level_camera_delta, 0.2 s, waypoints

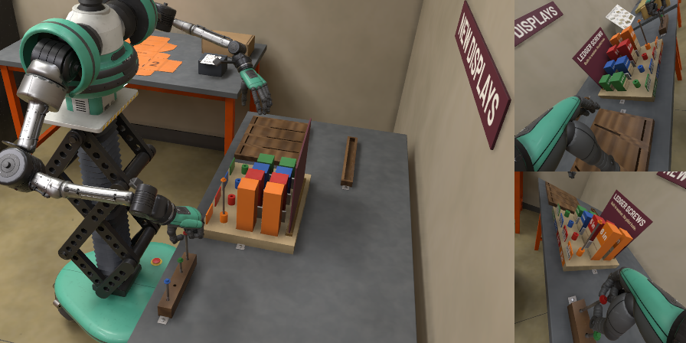R -139 910 1019, 4 100 8, 83 -8 55, 6, tips 18 30 107, 18 59 108, 6 44 74, -10 40 66, -22 39 59. L 25 852 1685, 9 99 -12, -56 15 81, 96, tips 15 12 123, 21 -105 124, 4 -107 126, -13 -107 122, -28 -105 102. Base. Camera 1804, 3 56 83, 100 -5 0

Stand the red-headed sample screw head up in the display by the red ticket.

R500500500500500500494t500503500i501494500m500500499r500500500l500500500 L500500500500500500499t500500500i500500500m500500500r500501500l500500500 B500500500
